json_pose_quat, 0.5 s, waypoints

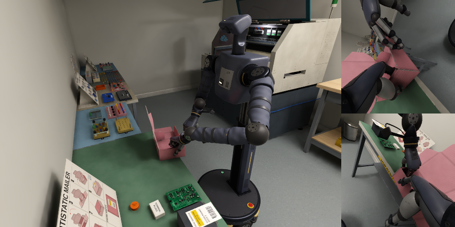R 348 20 918, 9 6 -99, 84 54 11, 96, tips 15 -12 123, 24 106 124, 6 106 125, -10 40 67, -21 39 60. L 497 101 897, 43 -4 -90, 13 99 2, 3, tips 14 -38 123, 22 -56 122, 8 -55 122, -10 -44 55, -22 -42 51. Base. Camera 790 947 1613, -28 -85 -45, -94 34 -5
{"right": {"position": [0.348, 0.020, 0.918], "rotation": [0.025, 0.479, 0.876, 0.048], "gripper": 0.096, "thumb": [0.015, -0.012, 0.123], "index": [0.024, 0.106, 0.124], "middle": [0.006, 0.106, 0.125], "ring": [-0.010, 0.040, 0.067], "little": [-0.021, 0.039, 0.060]}, "left": {"position": [0.497, 0.101, 0.897], "rotation": [0.222, 0.068, 0.973, -0.003], "gripper": 0.003, "thumb": [0.014, -0.038, 0.123], "index": [0.022, -0.056, 0.122], "middle": [0.008, -0.055, 0.122], "ring": [-0.010, -0.044, 0.055], "little": [-0.022, -0.042, 0.051]}, "base": [0.000, 0.000, 0.000]}

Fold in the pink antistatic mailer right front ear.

{"right": {"position": [0.348, 0.020, 0.916], "index": [0.024, 0.105, 0.125], "ring": [-0.010, 0.041, 0.066]}, "left": {"position": [0.495, 0.105, 0.868], "rotation": [0.206, 0.071, 0.976, 0.003], "gripper": 0.000, "thumb": [0.021, -0.076, 0.100], "index": [0.021, -0.043, 0.117], "middle": [0.005, -0.039, 0.114], "ring": [-0.010, -0.043, 0.057]}}
